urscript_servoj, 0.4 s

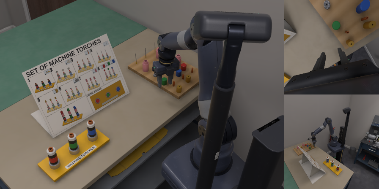R joints 9 27 97 0 55 -1, 462 -62 95, 1 0 -100, -14 -99 0, 42. Torso joints 520. Base. Camera -514 693 1147, 62 -40 -67, -54 -84 0
servoj([0.1560, 0.4786, 1.6863, 0.0051, 0.9620, -0.0173])
rq_move(157)
set_torso([0.520])
set_base([0.000, 0.000, 0.0000])

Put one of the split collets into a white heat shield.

servoj([0.3053, 0.6166, 1.5565, -0.0033, 0.9595, -0.0824])
